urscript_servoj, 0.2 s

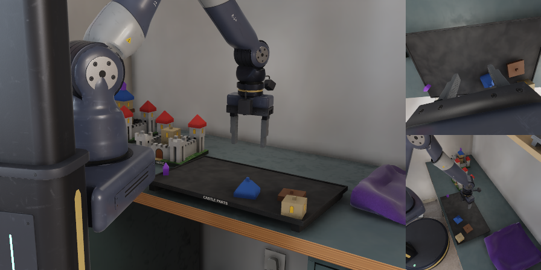R joints 39 44 94 0 42 -27, 399 -274 871, 0 0 -100, -20 -98 0, 68. Torso joints 527. Base. Camera -829 -439 1202, 94 22 -25, 23 -97 1
servoj([0.6798, 0.7702, 1.6367, 0.0009, 0.7331, -0.4766])
rq_move(98)
set_torso([0.527])
set_base([0.000, 0.000, 0.0000])

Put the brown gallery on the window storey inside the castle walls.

servoj([0.7994, 0.7840, 1.6291, 0.0048, 0.7256, -0.6048])
